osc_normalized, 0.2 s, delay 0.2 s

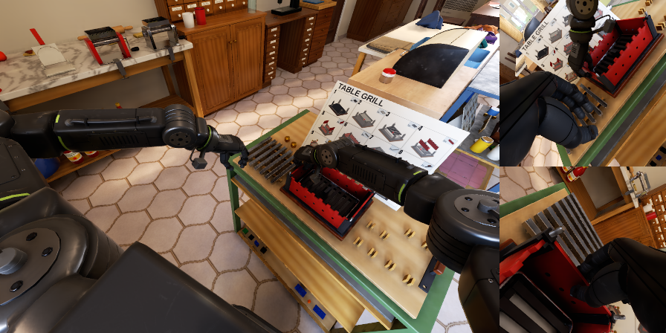R 628 110 95, 28 -6 -96, 30 95 2, 0, tips 13 33 104, 20 46 105, 6 46 105, -9 36 47, -18 35 43. L 431 259 214, 8 -6 -99, -82 57 -10, 16, tips 13 -25 104, 20 -53 105, 5 -54 105, -8 -34 55, -18 -33 50. Base. Head 29 49. Camera 122 41 640, 57 32 -75, 49 -87 0

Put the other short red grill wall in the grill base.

[0.000, 0.000, 0.000, 0.000, 0.000, 0.000, 0.80, -0.001, -0.024, 0.002, 0.000, 0.013, 0.000, -0.001, 0.014, 0.000, 0.000, 0.000, 0.000, 0.000, 0.000, 0.000, 0.000, 0.000, 0.000, 0.000, 0.000, 0.000, 0.59, 0.000, 0.000, 0.000, 0.000, 0.000, 0.000, 0.000, 0.000, 0.000, 0.000, 0.000, 0.000, 0.000, 0.000, 0.000, 0.000, 0.000, 0.000, 0.000, 0.000]
